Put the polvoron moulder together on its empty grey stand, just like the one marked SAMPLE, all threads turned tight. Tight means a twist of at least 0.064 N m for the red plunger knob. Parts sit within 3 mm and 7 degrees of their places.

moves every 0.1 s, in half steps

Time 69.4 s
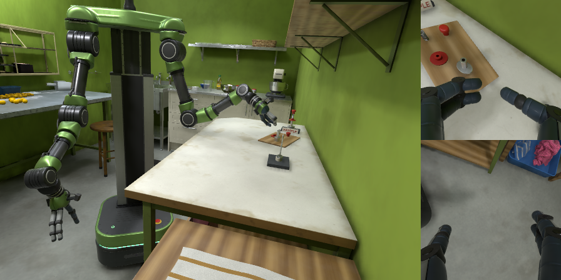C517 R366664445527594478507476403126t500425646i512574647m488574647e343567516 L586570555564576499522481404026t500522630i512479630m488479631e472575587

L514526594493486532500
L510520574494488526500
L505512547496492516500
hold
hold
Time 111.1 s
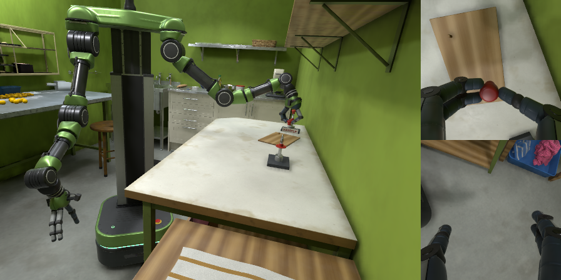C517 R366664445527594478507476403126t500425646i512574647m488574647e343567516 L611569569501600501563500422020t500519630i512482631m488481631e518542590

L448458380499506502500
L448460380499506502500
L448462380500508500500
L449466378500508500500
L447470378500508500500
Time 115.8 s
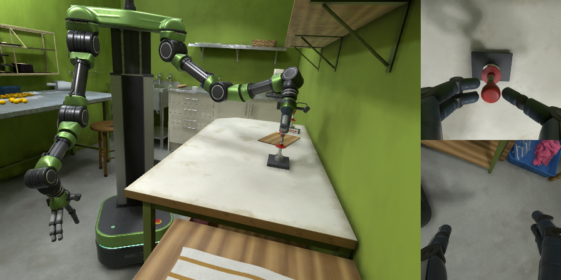C517 R366664445527594478507476403126t500425646i512574647m488574647e343567516 L578564488501600501476502403031t500524630i512477631m488476631e512532550

L496496498498366499500
L498498499499370497500t500496500i500505500m500505500
L498496499497394496500t500495500i500505500m500505500
L498496499497426496500t500495500i500505500m500505500
L497496501499468497500t500497499i500502499m500502499
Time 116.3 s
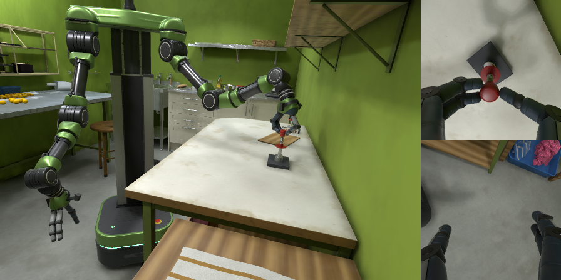C517 R366664445527594478507476403126t500425646i512574647m488574647e343567516 L578563487500600501556500417022t500520630i512481631m488481631e504542549

L496498503500508500500t500496497i500503498m500503498
L496498503502556501500t500495497i500504498m500504498
L496498503502594501500
L497496501500618500500
L497496501497628501500
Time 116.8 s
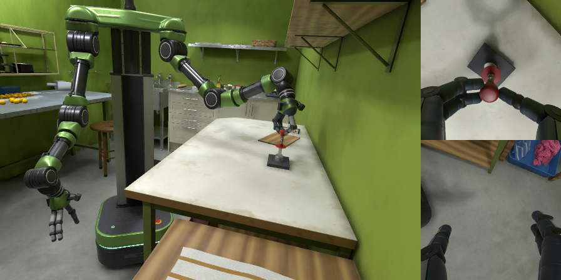C517 R366664445527594478507476403126t500425646i512574647m488574647e343567516 L578564488501600502520502402020t500519629i512482630m488482630e507539550

L497496501497632501500
L497496501499626502500t500497499i500503499m500503499
L496496500498594504500t500499500i500501500m500501500
L496496500498548504500t500501500i500499500m500499500
L497496501497482501500t500502500i500498500m500498500
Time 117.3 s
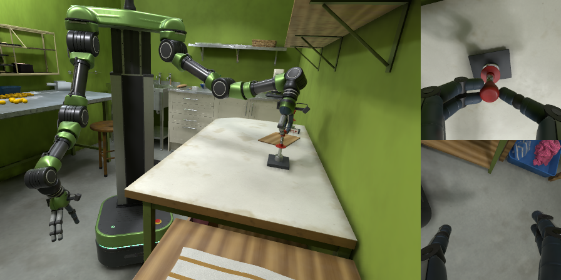C517 R366664445527594478507476403126t500425646i512574647m488574647e343567516 L577564487500600501447501416021t500519629i512482631m488481631e515525548

L498496504498424499500t500503500i500497500m500497500
L498496504499388497500i500497500m500497500
L497496501498374499500m500498500
L496496500498370499500
L496498498498372499500t500496500i500504500m500504500
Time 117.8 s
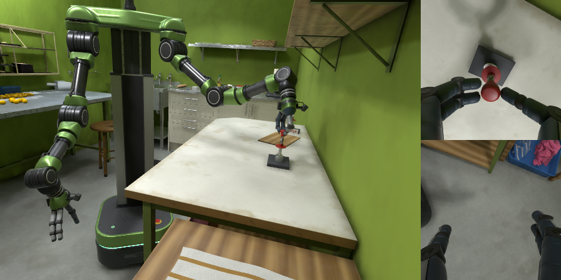C517 R366664445527594478507476403126t500425646i512574647m488574647e343567516 L578563488500600501515501401027t500522629i512478631m488478631e508538550

L498498499499396497500t500499499i500502499m500501499
L498496499499426497500t500497499i500503499m500503499
L497496501499468497500t500495497i500504498m500504498
L497496501499508497500
L496498503500556500500
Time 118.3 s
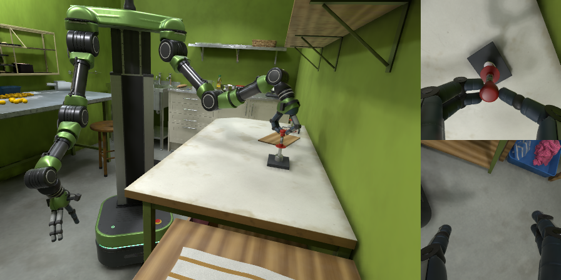C517 R366664445527594478507476403126t500425646i512574647m488574647e343567516 L578563488500600500558500419020t500519628i512482630m488481630e504542549

L496498503502594501500t500496499i500503499m500503499
L496496503500618500500
L497496501499628502500
L497496501499632502500i500504499m500504499
L497496501499626502500t500497499i500503499m500503499
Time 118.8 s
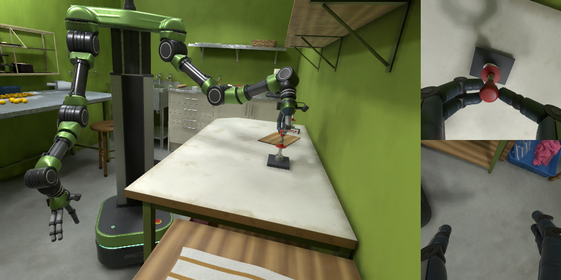C517 R366664445527594478507476403126t500425646i512574647m488574647e343567516 L578564488501600502482502402020t500518628i512482630m488481630e511533550

L496496500496594503500t500499500i500501500m500501500
L496496500496554503500t500501500i500499500m500499500
L496496503499524502500t500502500i500497500m500497500
L496496503500508500500t500502500
hold
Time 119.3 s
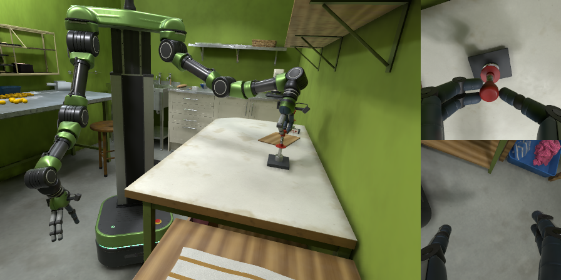C517 R366664445527594478507476403126t500425646i512574647m488574647e343567516 L577563488500600501443501418024t500520628i512479630m488479630e516524548

L497498501
hold
hold
L497496501500458500500
L499496502498414499500
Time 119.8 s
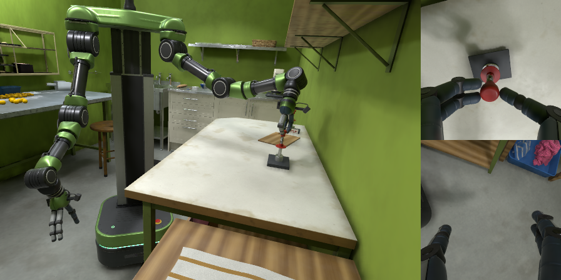C517 R366664445527594478507476403126t500425646i512574647m488574647e343567516 L578563488500600501453501412025t500521629i512479630m488478630e515525548

L496498503498382499500
L496496503498372499500
L496496500498370499500
L496496500498374499500t500497501i500504501m500503501
L498496499496396498500t500499500i500501500m500501500
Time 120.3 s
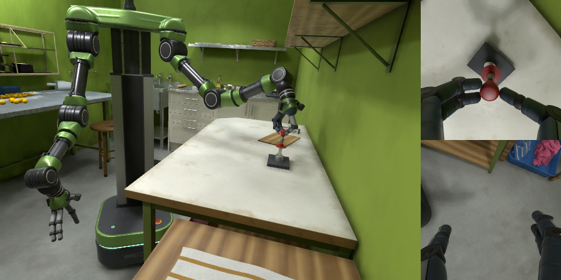C517 R366664445527594478507476403126t500425646i512574647m488574647e343567516 L578563488499600501541501409023t500520629i512480631m488480630e506540550

L498496499497426496500t500497499i500502499m500502499
L497498501499468497500t500495497i500503498m500503498
L497498501501508498500t500496498i500503499m500502499
L496498503500556500500t500498499m500502500
L496496503500594500500
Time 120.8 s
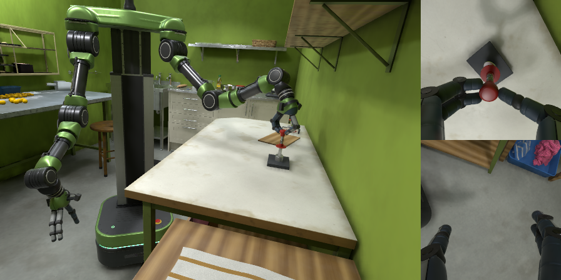C517 R366664445527594478507476403126t500425646i512574647m488574647e343567516 L578564488500600500545500411020t500518628i512481630m488481630e504542550

L496496503500618500500m500502500
L497496501500628500500t500497499i500503499
L498498499499632502500i500504499m500503499
L497496501497626501500i500503499m500502499
L496496500497594501500t500499500i500501500m500501500
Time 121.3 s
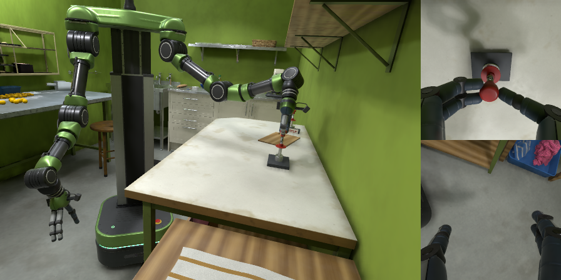C517 R366664445527594478507476403126t500425646i512574647m488574647e343567516 L578564488501600501457501410020t500518628i512481630m488482630e513530549

L496496500497548501500t500501500i500499500m500499500
L497496501499482502500t500502500i500497500m500497500
L499496502500424500500t500503500m500497500
L498498504500388500500
L497498501498374499500
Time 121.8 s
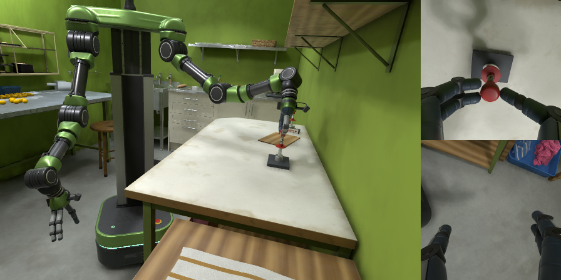C517 R366664445527594478507476403126t500425646i512574647m488574647e343567516 L578564488500600501487501401026t500522629i512478630m488479630e512532550

L497496501498370499500
L496496498498372499500t500497501i500504500m500503501
L498496499496396498500m500504501
L498496499497426496500t500500501i500500501m500500501
L497498501499468497500t500498498i500502499m500502499
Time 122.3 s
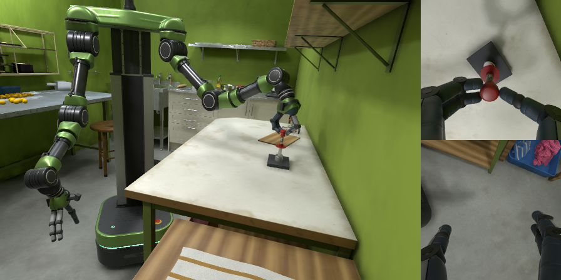C517 R366664445527594478507476403126t500425646i512574647m488574647e343567516 L578563488500600500559500419023t500520630i512480631m488480631e504542550

L496498503501508498500t500495497i500503498m500503498
L496498503502556501500i500504498m500504498
L496498503502594501500
L497496501500618500500t500496499i500504499m500504499
L497496501498628499500
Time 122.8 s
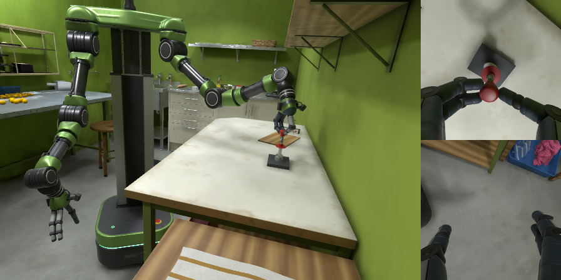C517 R366664445527594478507476403126t500425646i512574647m488574647e343567516 L578564488500600502511501401020t500518628i512482630m488481630e507539550

L497496501497632501500
L497496501497626501500t500497499i500503499m500503499
L496496500496594503500t500499500i500501500m500501500
L496496500497548501500t500501500i500499500m500499500
L497498501499482502500t500502500i500498500m500498500
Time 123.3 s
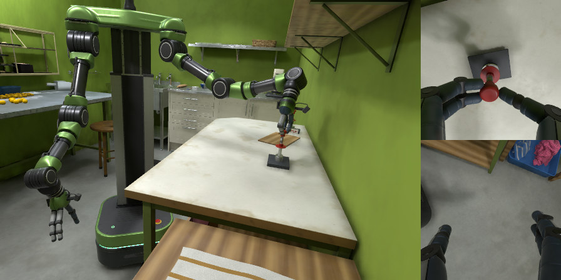C517 R366664445527594478507476403126t500425646i512574647m488574647e343567516 L577563488501600500447500415022t500519629i512481630m488481630e515525548

L499498502500424500500t500503500i500497500m500497500
L499498502500388500500
L497498501498374499500
L496496500498370499500
L496496500498372499500t500496500i500504500m500504500
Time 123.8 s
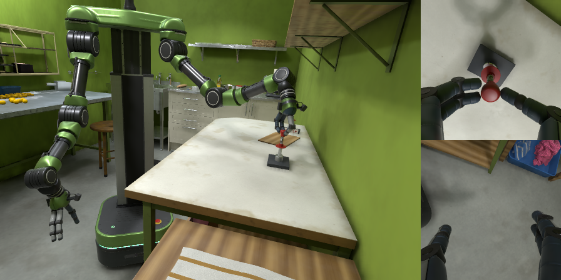C517 R366664445527594478507476403126t500425646i512574647m488574647e343567516 L578564488500600501524501403026t500522629i512479630m488478631e508538551

L497496501499396497500t500498500i500501500m500501500
L498496499499426497500t500498500i500503500m500503500
L498496499499468497500i500501500m500501500
L497496501498508499500t500497498i500502499m500502499
L496498503500556500500t500497499
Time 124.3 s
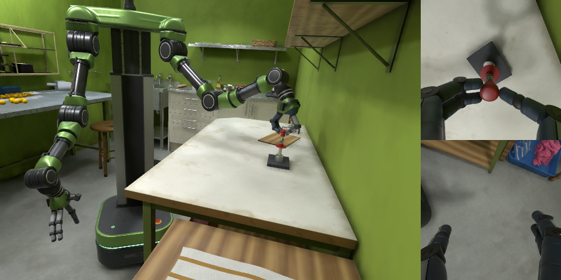C517 R366664445527594478507476403126t500425646i512574647m488574647e343567516 L578564487500600500555500417021t500519629i512481630m488481630e504542550

L496498503500594500500t500498499
L496498503500618500500
L497496501500628500500t500498499i500502499m500502499
L497496501497632501500t500497499
L497496501497626501500i500503499
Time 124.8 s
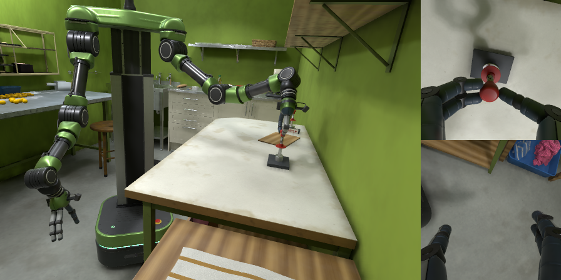C517 R366664445527594478507476403126t500425646i512574647m488574647e343567516 L578564488501600501482502402021t500519628i512481630m488481630e511533550

L496496500497590501500t500496498m500503499
hold
Lt500496498i500504499m500504499
hold
hold
hold
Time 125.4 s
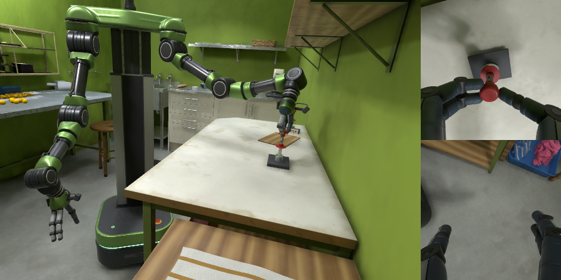C517 R366664445527594478507476403126t500425646i512574647m488574647e343567516 L577564488501600500446500416019t500518628i512482630m488482630e515525548

L497494501500504500500t500498499i500502499m500502499
L497494501500502500500t500499500i500501500m500501500
L497494501500466500500t500501500i500498500m500498500
L499496502500420500500t500503500i500497500m500497500
L496496503500386500500i500497500m500497500
